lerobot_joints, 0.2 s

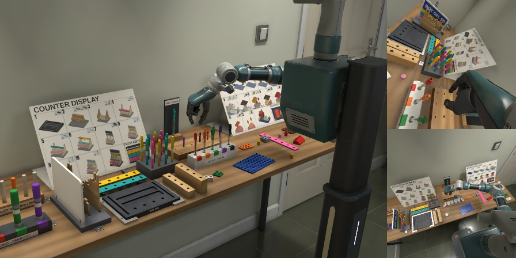R joints 72 29 -79 100 67 -55 3, 541 76 166, 11 1 -99, 41 91 5, 8, tips 15 30 125, 15 63 126, 6 44 75, -10 41 66, -21 39 59. Torso joints 710. Base. Camera -709 1152 785, 71 -60 -37, -64 -77 4
{"j1.pos": 71.7, "j2.pos": 29.2, "j3.pos": -78.9, "j4.pos": 99.6, "j5.pos": 67.3, "j6.pos": -54.9, "j7.pos": 2.7, "grip.pos": 9, "thumb_x.pos": 15.2, "thumb_y.pos": 30.3, "thumb_z.pos": 124.8, "index_x.pos": 15.2, "index_y.pos": 63.1, "index_z.pos": 125.7, "middle_x.pos": 5.8, "middle_y.pos": 43.8, "middle_z.pos": 74.5, "ring_x.pos": -9.8, "ring_y.pos": 40.8, "ring_z.pos": 65.6, "little_x.pos": -21.2, "little_y.pos": 39.0, "little_z.pos": 59.4, "t1.pos": 709.6, "forward.pos": 0.0, "left.pos": 0.0, "turn_left.pos": 0.0}

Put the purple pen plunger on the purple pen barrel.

{"j1.pos": 70.7, "j2.pos": 25.9, "j3.pos": -79.5, "j4.pos": 88.8, "j5.pos": 70.3, "j6.pos": -51.2, "j7.pos": -5.6, "grip.pos": 9, "thumb_x.pos": 15.3, "thumb_y.pos": 30.4, "thumb_z.pos": 124.8, "index_x.pos": 15.0, "index_y.pos": 63.4, "index_z.pos": 125.7, "middle_x.pos": 5.7, "middle_y.pos": 43.8, "middle_z.pos": 74.6, "ring_x.pos": -9.8, "ring_y.pos": 40.8, "ring_z.pos": 65.7, "little_x.pos": -21.0, "little_y.pos": 39.0, "little_z.pos": 59.5, "t1.pos": 708.9, "forward.pos": 0.0, "left.pos": 0.0, "turn_left.pos": 0.0}
